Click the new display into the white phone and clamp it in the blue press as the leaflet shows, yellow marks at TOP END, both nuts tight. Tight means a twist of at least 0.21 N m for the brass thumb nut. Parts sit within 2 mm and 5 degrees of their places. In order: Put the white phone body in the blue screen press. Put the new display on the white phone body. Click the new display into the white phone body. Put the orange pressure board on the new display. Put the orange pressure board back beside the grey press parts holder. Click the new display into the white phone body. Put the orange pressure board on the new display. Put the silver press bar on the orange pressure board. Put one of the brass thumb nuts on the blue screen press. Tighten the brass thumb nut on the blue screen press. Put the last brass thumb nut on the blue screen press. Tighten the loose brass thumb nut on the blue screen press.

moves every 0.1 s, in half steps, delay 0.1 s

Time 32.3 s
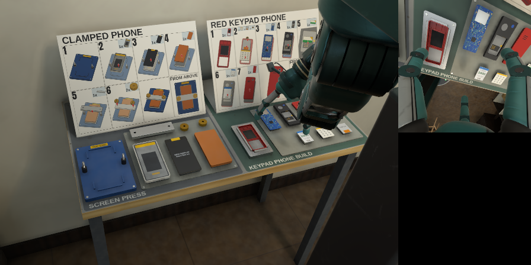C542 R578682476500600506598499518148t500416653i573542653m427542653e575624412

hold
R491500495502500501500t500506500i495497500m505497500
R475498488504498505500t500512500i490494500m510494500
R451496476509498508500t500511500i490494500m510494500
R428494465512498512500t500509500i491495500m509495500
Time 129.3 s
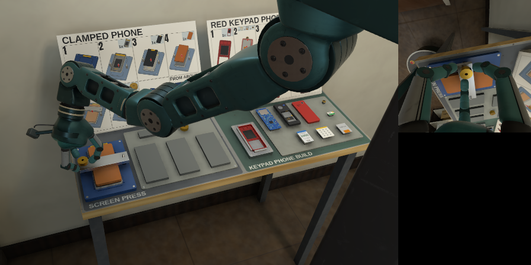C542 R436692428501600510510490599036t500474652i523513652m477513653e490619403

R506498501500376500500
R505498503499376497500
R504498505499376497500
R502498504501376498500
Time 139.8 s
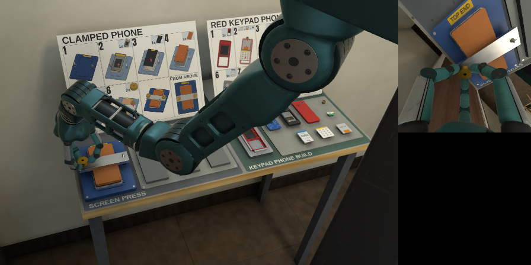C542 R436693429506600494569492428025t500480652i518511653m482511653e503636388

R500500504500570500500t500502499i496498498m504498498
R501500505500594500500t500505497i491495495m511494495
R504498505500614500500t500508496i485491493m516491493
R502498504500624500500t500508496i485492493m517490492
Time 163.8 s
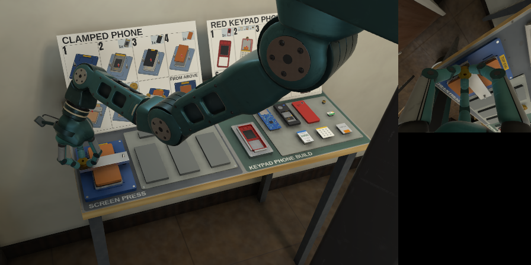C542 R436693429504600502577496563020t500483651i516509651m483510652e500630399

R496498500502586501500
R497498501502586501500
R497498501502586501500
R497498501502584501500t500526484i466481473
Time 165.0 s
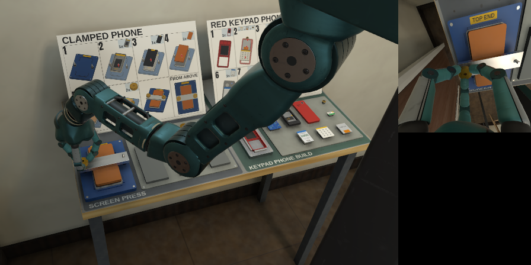C542 R436693429503600499593497464020t500483651i516509652m483510652e507638388

R504484500503500499500t500514493i481490489m520489488
R510468503506498501500t500499500i499500500m501500500
R526460515516494505500i501500500m499501500
R548468528528486507500t500494502i505503502m496502501
R563482535534480509500t500489502i510506502m490506502
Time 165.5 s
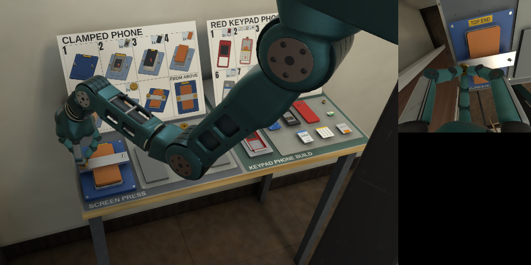C542 R439687431500600506595502467017t500483651i514508651m485509651e513641385

R566490538539478509500i508505501
R566496541542476508500t500493501
R566496541543478506500
R571496541543480506500t500498500
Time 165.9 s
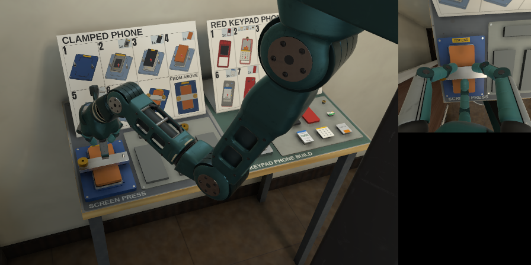C542 R453685440490594533598515486036t500474652i523513652m477513653e529647377

R574498543541480505500
R578502548537482503500
R583504553534484501500
R588508556532488500500
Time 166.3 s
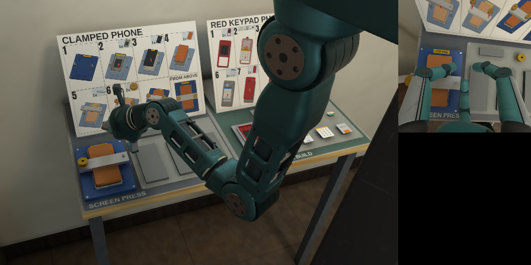C542 R468684449481581555598520504038t500472652i523514652m476514653e541649368

R591510558529490498500
R589512557524492498500
R585510557519492499500
R575512551514494499500
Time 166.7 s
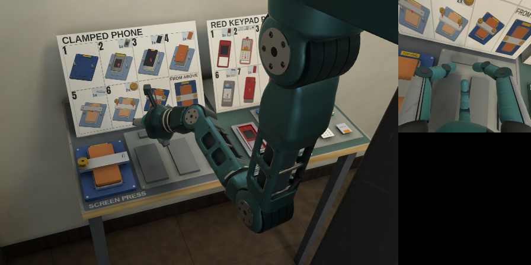C542 R487686461477570568597519514038t500472652i523514652m476514653e544649364

R566510546512496500500
R553510536508498498500
R543506530505500499500
R532504521504500498500
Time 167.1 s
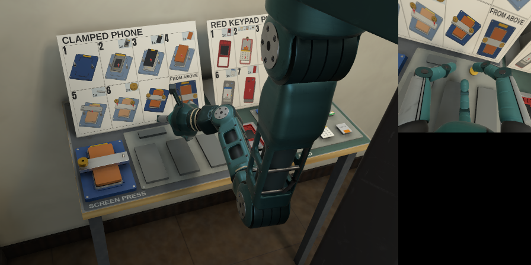C542 R499688470475565572597517519038t500472652i524514652m476514653e543649367

R522504513
R510502506
hold
hold
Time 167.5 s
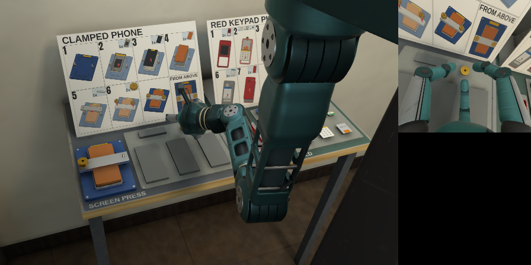C542 R503688472475564573597516519038t500472652i524514652m476514653e543649368

R500502504493498496500
R498504508484494488500
R498506515470490480500
R498508520460488474500
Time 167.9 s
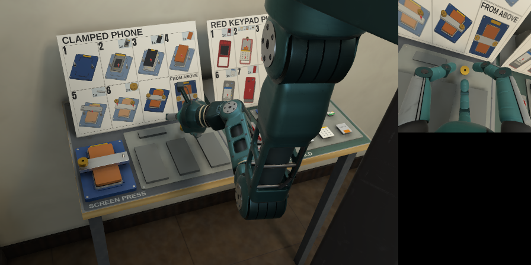C542 R503689473477570567597513521038t500472652i524514652m476514653e542649375

R499510522450486471500
R499512522446482469500
R499510522445482470500
R499510522448482474500
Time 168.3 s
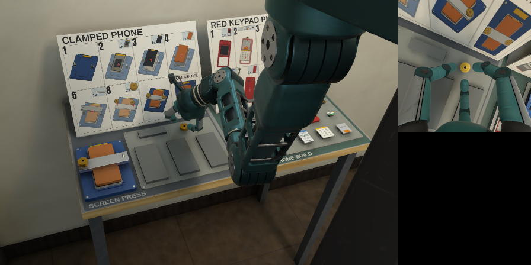C542 R503692477488592536596501529038t500472652i524514652m476514653e537642399

R498512520454484480500
R498514515461486484500
R499526509474490489500
R500534504484494495500
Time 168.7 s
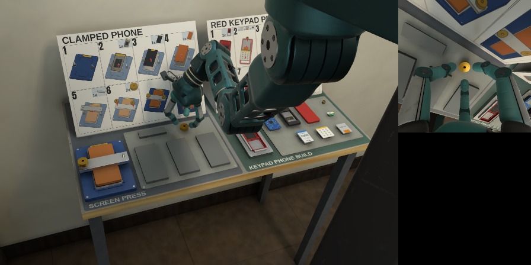C542 R503695480499600505592499539038t500472652i524514652m476514653e532629420

R500536500492498498500
R500526500
R501514498
hold
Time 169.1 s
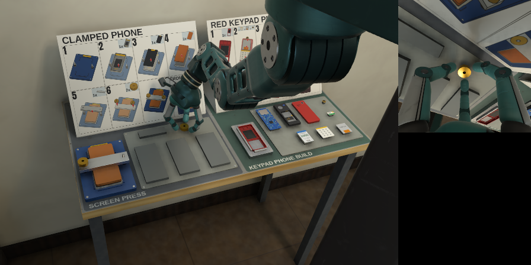C542 R503701480501600500591499541038t500472652i524514652m476514653e531625425

R500500500
hold
Rt500502500i498499500m503498499
R500502500t500504500i496498500m505497499
Rt500504500
